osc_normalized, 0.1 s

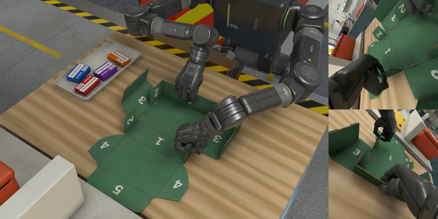R 484 4 51, -6 0 -100, 100 2 -6, 0, tips 14 40 124, 22 52 125, 4 52 123, -12 52 121, -27 52 109. L 690 113 44, 17 4 -99, -19 98 0, 0, tips 18 -34 107, 19 -54 109, 6 -43 74, -10 -40 66, -21 -39 59. Base. Camera 1329 466 953, -58 -40 -71, -56 83 0

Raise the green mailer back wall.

[0.000, 0.000, 0.000, 0.000, 0.000, 0.000, 1.00, 0.000, 0.000, 0.000, 0.000, 0.000, 0.000, 0.000, 0.000, 0.000, 0.000, 0.000, 0.000, 0.000, 0.000, 0.000, -0.007, 0.003, 0.009, 0.000, 0.000, 0.000, 1.00, 0.000, -0.012, -0.011, -0.003, -0.006, -0.012, 0.000, 0.000, 0.000, 0.000, 0.000, 0.000, 0.000, 0.000, 0.000, 0.000, 0.000, 0.000]
